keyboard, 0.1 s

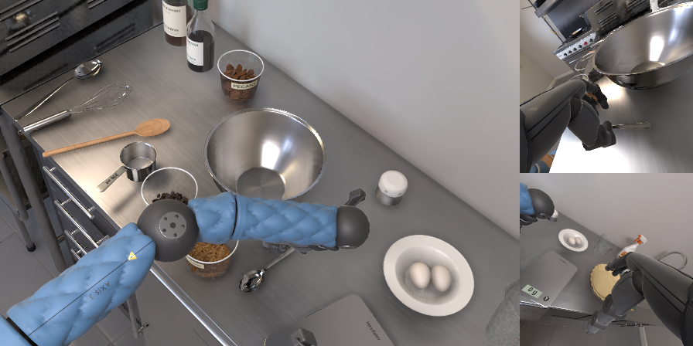R 216 760 235, 0 100 0, 89 0 46, 96, tips 17 -13 122, 29 106 124, 6 107 125, -18 107 121. L 127 988 610, 4 99 14, 92 2 -38, 12, tips 17 -26 107, 26 -67 109, 6 -44 74, -13 -40 67. Camera 1967, 6 78 62, 100 -8 0

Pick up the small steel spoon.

L> d2 f11 w2
